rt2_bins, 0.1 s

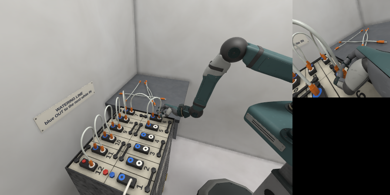R 354 558 912, -14 89 -43, 99 15 0, 0, tips 18 36 105, 19 52 107, 6 44 64. Base. Camera -321 679 1479, 84 -7 -54, -8 -100 -1

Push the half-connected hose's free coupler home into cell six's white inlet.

0 128 128 125 128 128 128 255 128 128 128 128 128 128 128 128 128 128 128 128
